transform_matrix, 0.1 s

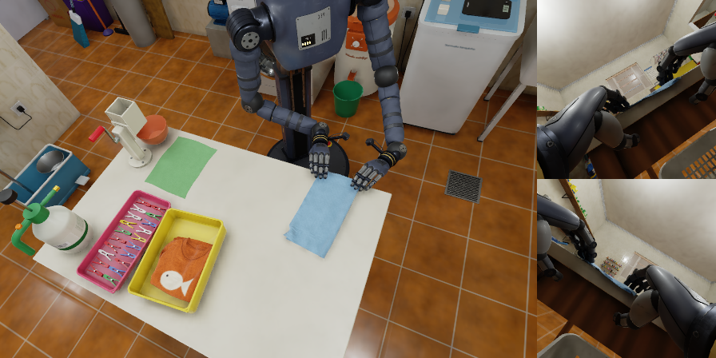R 456 -121 861, 78 -40 -47, 42 -21 88, 57, tips 15 11 124, 21 83 125, 4 83 125, -13 83 122, -27 85 109. L 546 -32 863, 34 -82 -47, -19 43 -88, 58, tips 15 -11 124, 21 -83 125, 4 -83 126, -12 -84 121, -28 -85 109. Base. Camera 1020 -429 1879, -53 9 -84, 36 93 -12
right matrix: 0.457 0.422 0.783 0.456 0.889 -0.214 -0.404 -0.121 -0.003 0.881 -0.472 0.861; gripper: 0.057; thumb: 0.015 0.011 0.124; index: 0.021 0.083 0.125; middle: 0.004 0.083 0.125; ring: -0.013 0.083 0.122; little: -0.027 0.085 0.109
left matrix: -0.922 -0.188 0.338 0.546 -0.386 0.432 -0.815 -0.032 0.007 -0.882 -0.471 0.863; gripper: 0.058; thumb: 0.015 -0.011 0.124; index: 0.021 -0.083 0.125; middle: 0.004 -0.083 0.126; ring: -0.012 -0.084 0.121; little: -0.028 -0.085 0.109
base: 0.000 0.000 0.000

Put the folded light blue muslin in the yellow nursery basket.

right matrix: 0.457 0.422 0.783 0.456 0.889 -0.213 -0.404 -0.121 -0.004 0.881 -0.473 0.859; middle: 0.004 0.082 0.125; little: -0.027 0.086 0.109
left matrix: -0.922 -0.188 0.337 0.546 -0.386 0.432 -0.815 -0.033 0.008 -0.882 -0.471 0.860; little: -0.028 -0.085 0.110
